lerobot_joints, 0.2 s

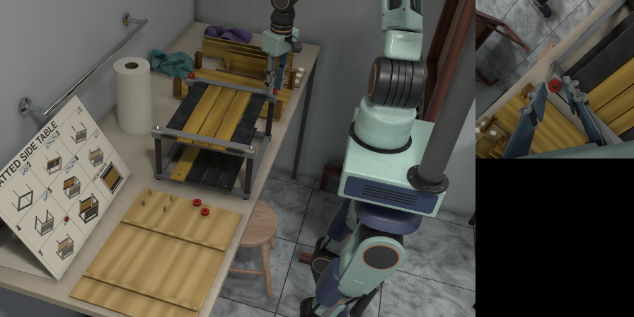R joints 81 38 48 116 -41 44 -160, 347 -297 213, 0 0 -100, 48 88 0, 32. Torso joints 443. Camera 135 1094 1049, 17 -76 -63, -96 -27 7
{"j1.pos": 81.4, "j2.pos": 38.4, "j3.pos": 47.6, "j4.pos": 115.8, "j5.pos": -41.4, "j6.pos": 44.1, "j7.pos": -160.0, "grip.pos": 23, "t1.pos": 443.4}

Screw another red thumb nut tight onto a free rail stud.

{"j1.pos": 81.3, "j2.pos": 38.4, "j3.pos": 47.6, "j4.pos": 115.7, "j5.pos": -41.3, "j6.pos": 44.1, "j7.pos": -159.9, "grip.pos": 23, "t1.pos": 443.3}
